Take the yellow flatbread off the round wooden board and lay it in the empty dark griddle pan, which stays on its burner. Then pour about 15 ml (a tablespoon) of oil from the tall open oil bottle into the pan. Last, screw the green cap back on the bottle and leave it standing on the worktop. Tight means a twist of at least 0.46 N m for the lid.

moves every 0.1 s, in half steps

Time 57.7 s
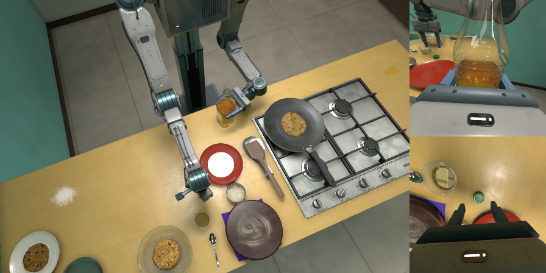C566 R489775306500600500439500579060e454725390 L511761399416512447446500584079e520759512

hold
hold
L501498504
hold
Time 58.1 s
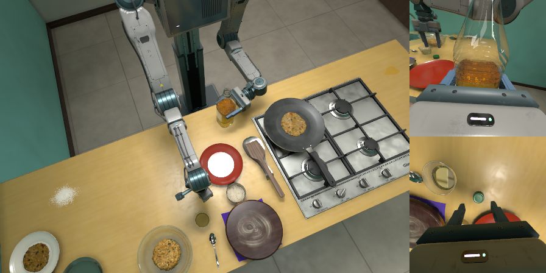C566 R489775306500600500439500579060e454725390 L511761399416512447446500584079e520759512

hold
R502496502 L503482505
L507466507500500500500
L516448511505500505500
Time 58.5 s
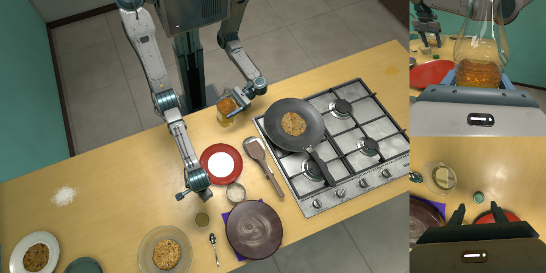C566 R489775306500600500439500579060e454725390 L511760399416512447446500584079e521759512

L525444517512498510500
L536452523521496516500
L544466526527496519500
L550478528532496522500
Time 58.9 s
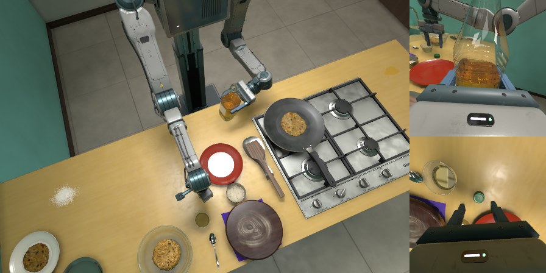C566 R489775306500600500439500579060e454725390 L517752402416512446445487583079e527759514

L555486531534496525500
L559488531538494527500
L561490534538494527500
L559490533538494527500
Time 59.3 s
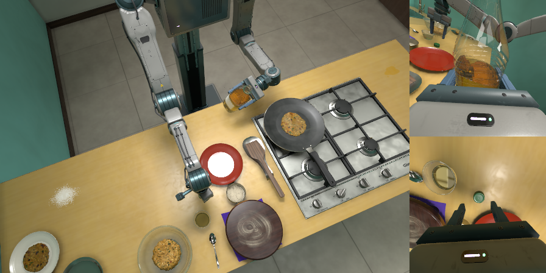C566 R489775306500600500439500579060e454725390 L527751407416511446447462575079e540759521

L555492535536496527500
L553492532536496527500
L553494532536496527500
L555492531536494527500
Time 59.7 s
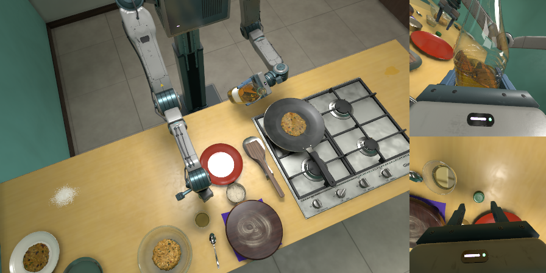C566 R489775306500600500439500579060e454725390 L536750412416509446453439564079e554756528

L555492533536494527500
R497496504 L555492533536494527500
L551494532536496527500
L544496528534496527500
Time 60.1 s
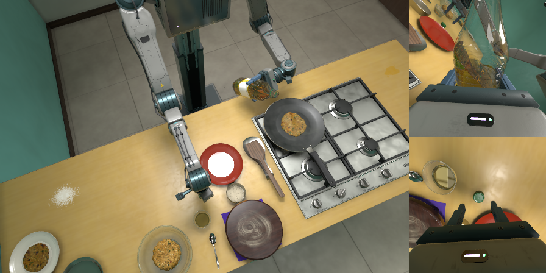C566 R489775306500600500439500579060e454725390 L545750417417507445461423550079e566752535

L534498525534498527500
L523502520532498524500
L511502516530498524500
L499504514528498524500
